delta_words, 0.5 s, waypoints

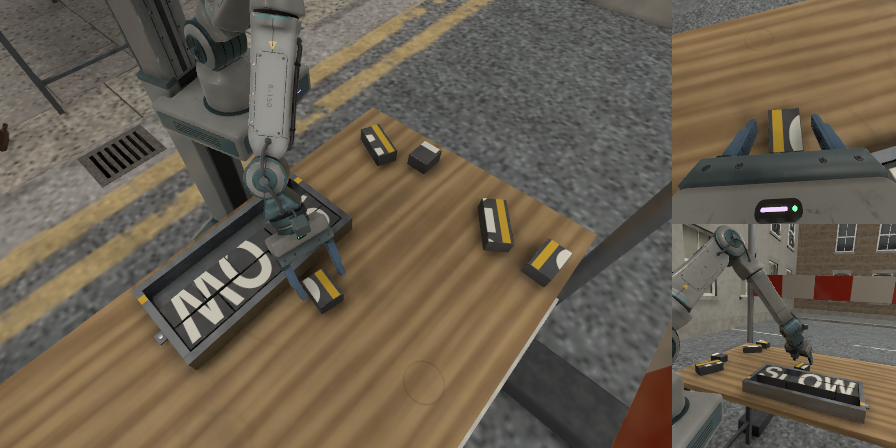R -44 629 292, 37 77 -52, -82 0 -58, 77. Base. Camera 698, -2 83 56, 100 2 0

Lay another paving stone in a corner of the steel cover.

R down 17 away 1 tipaway 0 B500500500
